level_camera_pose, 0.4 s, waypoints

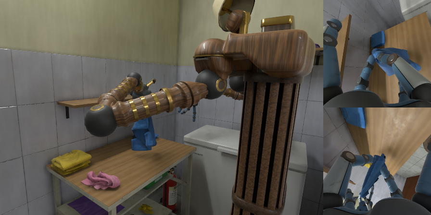R 169 298 1524, -63 76 -16, 28 4 -96, 35, tips 0 -28 178, 145 0 158, 0 27 179, -139 0 164. L -107 182 1246, 13 53 84, 99 0 -16, 0, tips 0 7 180, 116 0 177, 6 -12 183, -116 0 177. Base. Camera 592, 0 17 98, 100 -3 0
R542574631437576484528504404035t500500500i500500500m500500500r500500500 L473546562513553584599500484000t500500500i500500500m500500500r500500500 B500500500

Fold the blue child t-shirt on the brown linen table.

R533567620420556477532507405036m500501500r492500494 L473545565496553584600500505000t500488493m494520489
